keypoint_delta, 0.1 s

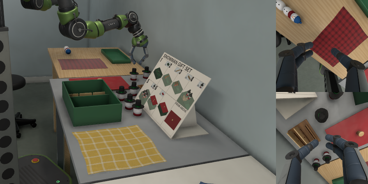R 34 455 1609, -4 100 0, -100 -4 3, 17, tips 0 -17 145, 12 17 147, -12 16 147. L -435 422 2146, 8 99 12, 84 0 -54, 44, tips 0 32 146, 12 -30 147, -12 -30 147. Base. Camera 636, 3 37 93, 100 -8 0

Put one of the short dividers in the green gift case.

R562486549510499514504501489t500501500i500500500m500500500 L500500500504500497496500502t500500500i500500500m500500500 B500500500
